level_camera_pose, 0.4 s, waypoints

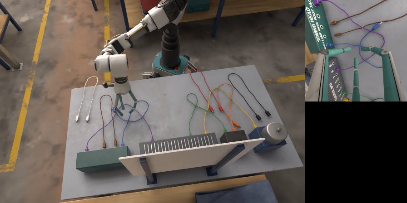R -200 931 464, -6 94 -32, 53 31 79, 38, tips 0 -26 199, 22 13 199, -22 13 200. Base. Camera 1039, -5 87 49, 100 6 0
R450733366494594468553531579038t500500500i500500500m500500500 B500500500

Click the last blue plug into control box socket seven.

R433736379499600496576504565038
